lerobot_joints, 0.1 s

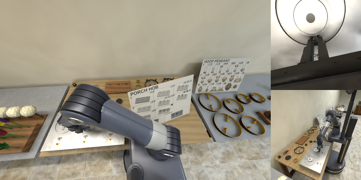R joints -74 55 77 0 48 66, 203 489 79, 0 -1 -100, 13 -99 1, 12. Torso joints 582. Base. Camera 13 149 778, 59 -5 -81, -9 -100 0
{"j1.pos": -73.7, "j2.pos": 54.8, "j3.pos": 77.3, "j4.pos": -0.1, "j5.pos": 48.2, "j6.pos": 66.2, "grip.pos": 11, "t1.pos": 581.5, "forward.pos": 0.0, "left.pos": 0.0, "turn_left.pos": 0.0}

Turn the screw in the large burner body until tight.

{"j1.pos": -73.6, "j2.pos": 54.4, "j3.pos": 78.0, "j4.pos": -0.4, "j5.pos": 47.8, "j6.pos": 36.8, "grip.pos": 11, "t1.pos": 581.5, "forward.pos": -0.1, "left.pos": 0.0, "turn_left.pos": 0.0}
